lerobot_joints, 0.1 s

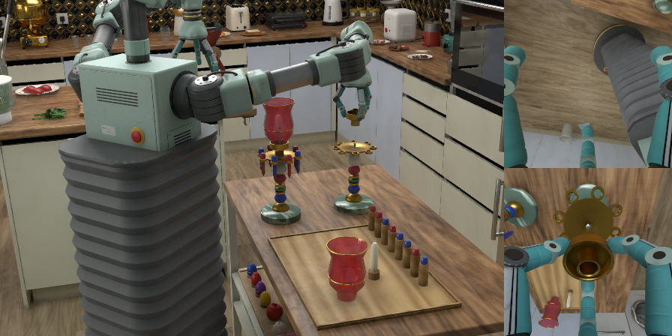R joints 105 48 -100 75 -119 115 -116, 567 -374 316, 0 0 -100, 25 -97 0, 51, tips 0 -32 146, 29 17 146, -30 17 146. L joints 117 33 -86 104 -109 127 -61, 433 136 448, 0 0 -100, 0 -100 0, 142, tips 0 82 147, 71 -41 147, -71 -41 147. Torso joints 494. Base. Camera -1265 -1237 883, 77 53 -34, 55 -83 -4
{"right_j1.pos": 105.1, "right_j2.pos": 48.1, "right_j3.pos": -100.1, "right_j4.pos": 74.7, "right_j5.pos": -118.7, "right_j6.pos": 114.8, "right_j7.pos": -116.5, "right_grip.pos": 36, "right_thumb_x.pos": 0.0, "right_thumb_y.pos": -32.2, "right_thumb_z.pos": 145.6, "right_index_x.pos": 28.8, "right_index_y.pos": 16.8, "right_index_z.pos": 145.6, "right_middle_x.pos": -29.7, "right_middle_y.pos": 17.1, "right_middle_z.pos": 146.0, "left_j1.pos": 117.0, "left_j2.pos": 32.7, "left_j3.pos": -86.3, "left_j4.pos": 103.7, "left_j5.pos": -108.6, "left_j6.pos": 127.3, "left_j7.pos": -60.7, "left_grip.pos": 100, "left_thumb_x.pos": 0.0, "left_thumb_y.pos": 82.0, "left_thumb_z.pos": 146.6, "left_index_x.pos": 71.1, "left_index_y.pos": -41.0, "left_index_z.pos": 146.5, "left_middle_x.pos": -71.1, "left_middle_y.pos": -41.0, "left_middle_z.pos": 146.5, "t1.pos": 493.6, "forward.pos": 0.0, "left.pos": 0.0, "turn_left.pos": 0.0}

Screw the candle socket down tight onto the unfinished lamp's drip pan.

{"right_j1.pos": 103.5, "right_j2.pos": 48.2, "right_j3.pos": -99.6, "right_j4.pos": 75.1, "right_j5.pos": -118.7, "right_j6.pos": 113.1, "right_j7.pos": -115.7, "right_grip.pos": 25, "right_thumb_x.pos": 0.0, "right_thumb_y.pos": -8.1, "right_thumb_z.pos": 136.4, "right_index_x.pos": -2.0, "right_index_y.pos": 0.7, "right_index_z.pos": 129.6, "right_middle_x.pos": 2.0, "right_middle_y.pos": -1.3, "right_middle_z.pos": 128.6, "left_j1.pos": 117.0, "left_j2.pos": 32.7, "left_j3.pos": -86.2, "left_j4.pos": 103.7, "left_j5.pos": -108.6, "left_j6.pos": 127.3, "left_j7.pos": -60.7, "left_grip.pos": 100, "left_thumb_x.pos": 0.0, "left_thumb_y.pos": 82.0, "left_thumb_z.pos": 146.6, "left_index_x.pos": 71.1, "left_index_y.pos": -41.0, "left_index_z.pos": 146.5, "left_middle_x.pos": -71.1, "left_middle_y.pos": -41.0, "left_middle_z.pos": 146.5, "t1.pos": 493.6, "forward.pos": -0.2, "left.pos": 0.0, "turn_left.pos": 0.0}
